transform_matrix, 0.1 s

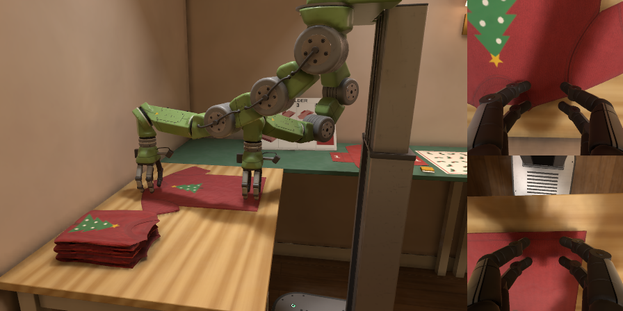R 289 41 36, 1 0 -100, -10 100 0, 46, tips 18 -31 147, 18 31 146, -18 31 146, -18 -30 146. L 654 77 37, 0 1 -100, -10 99 1, 46, tips 18 31 147, 18 -31 147, -18 -31 147, -18 31 147. Base. Camera 58 1087 467, 26 -93 -27, -96 -27 -1
right matrix: -0.995 -0.097 0.006 0.289 -0.097 0.995 -0.003 0.041 -0.005 -0.003 -1.000 0.036; gripper: 0.046; thumb: 0.018 -0.031 0.147; index: 0.018 0.031 0.146; middle: -0.018 0.031 0.146; ring: -0.018 -0.030 0.146
left matrix: -0.995 -0.104 0.004 0.654 -0.104 0.995 0.007 0.077 -0.004 0.006 -1.000 0.037; gripper: 0.046; thumb: 0.018 0.031 0.147; index: 0.018 -0.031 0.147; middle: -0.018 -0.031 0.147; ring: -0.018 0.031 0.147
base: 0.000 0.000 0.000

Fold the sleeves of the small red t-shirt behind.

right matrix: -0.994 -0.105 0.002 0.289 -0.105 0.994 0.006 0.040 -0.003 0.006 -1.000 0.029; ring: -0.018 -0.031 0.146
left matrix: -0.995 -0.103 0.004 0.653 -0.103 0.995 0.006 0.077 -0.004 0.006 -1.000 0.029
